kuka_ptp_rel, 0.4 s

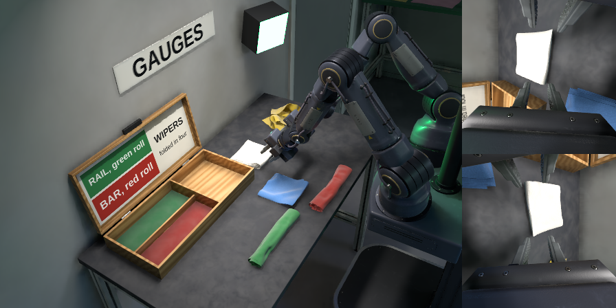R joints -28 51 -3 105 -110 25 33, 553 7 79, 63 11 -77, 78 -2 63, 34. L joints -23 44 -18 114 24 -14 -109, 554 120 76, 63 -10 -77, -78 -4 -63, 34. Torso joints 493. Base. Camera -94 1193 1068, 48 -63 -62, -82 -56 -7

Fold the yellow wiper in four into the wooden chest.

R: PTP_REL {A1 7.76, A2 -6.32, A3 3.91, A4 -2.30, A5 34.18, A6 -0.48, A7 -47.89}
R: GRIP(44.7)
L: PTP_REL {A1 -13.64, A2 1.39, A3 -14.88, A4 -2.65, A5 8.61, A6 13.32, A7 1.39}
L: GRIP(38.6)
